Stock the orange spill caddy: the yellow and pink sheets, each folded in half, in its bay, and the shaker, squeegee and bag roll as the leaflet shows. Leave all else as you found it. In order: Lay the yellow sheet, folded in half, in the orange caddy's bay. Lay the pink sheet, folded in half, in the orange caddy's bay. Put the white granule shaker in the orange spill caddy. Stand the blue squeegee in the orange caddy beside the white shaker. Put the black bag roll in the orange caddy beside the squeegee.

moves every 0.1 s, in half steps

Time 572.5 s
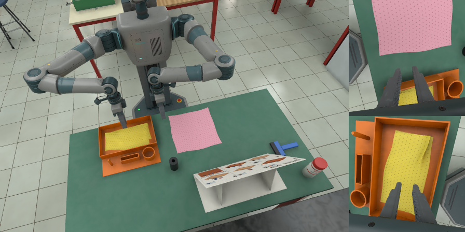C555 R418750411505597478477523595026e331673430 L472749424505597478523477405027e553682450

R628510503511500502500e633496429 L626512501511500502500
R627508500511500502500 L626510498511500502500
R627508500511500502500 L626510498513500504500
R627508500511500502500 L626508498511500502500
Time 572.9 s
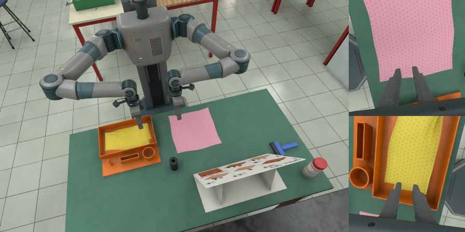C555 R441752411503599486477515596026e355672419 L495752424503599485523485404027e572684462

R626510501511500502500 L625510500513500501500
R626510501510500501500 L625510500513502501500
R625510500510500501500e631510481 L623510499511502502500
R623510501510500501500 L622510500511500502500
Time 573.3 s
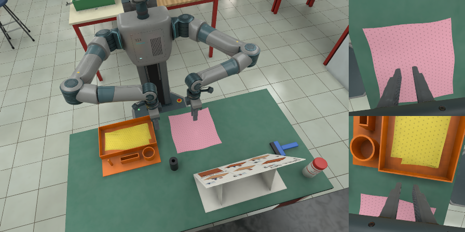C555 R463754411501600493477507597026e379675413 L517754424501600493523493403027e587686475

R620508499510500501500 L617508499511500502500e551500560
R602506501508500500500 L600506500510500501500
R576504499507500501500 L576504499507500501500
R543502501 L543502501
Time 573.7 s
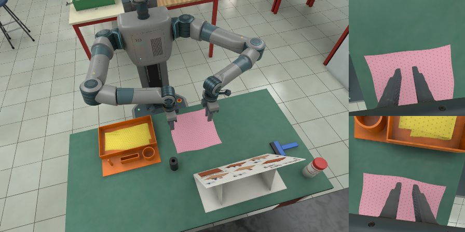C555 R483756411499600499477500597026e399677413 L536756423499600499523499403027e594686485

R516500501501500499500
R501498501
hold
hold
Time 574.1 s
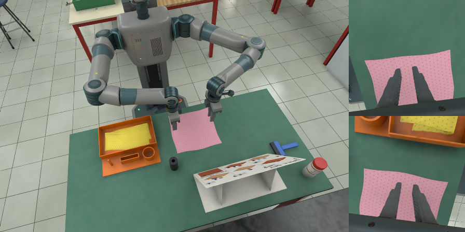C555 R485756411500600500477500597026e401677413 L538756423500600500523500403027e595686487

hold
hold
R497498500 L497498500
R494498500 L494498500
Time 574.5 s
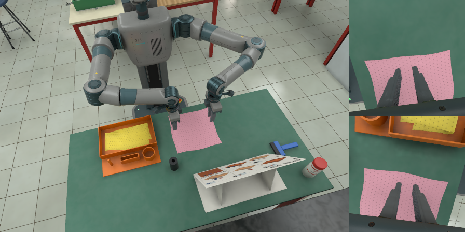C555 R485756411500600500477500597026e401677413 L538756423500600500523500403027e595686487

hold
hold
R497498500 L497496500
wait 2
R499514501500502500540 L500514500500502500540
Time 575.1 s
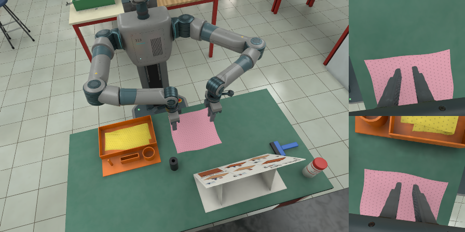C555 R485756410500600500477500597026e400677413 L538756423500600500523500403027e595686486

R499532501500502500540 L501532499501502499540
R499558501500504500537 L506556497501502499540
R497570500499504499500 L507568495500504500512
R496570502 L506568497
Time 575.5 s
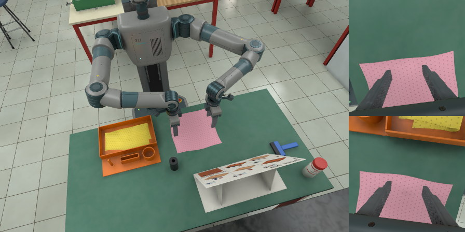C555 R485764410500600500479500598072e401683413 L539764422500600500521500402072e595690486

R497556503499502499500 L504556498
R499540501 L500540500
R499528501 L499528501
hold
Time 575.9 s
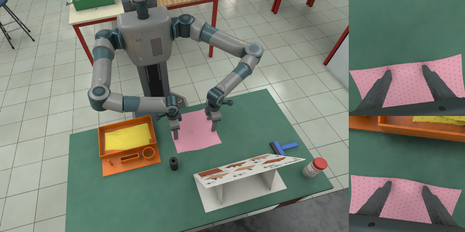C555 R485773410500600500480500598072e401688413 L539773422500600500520500402072e594695486

R499506501
hold
hold
R499506501500500500495 L500504500501500499495
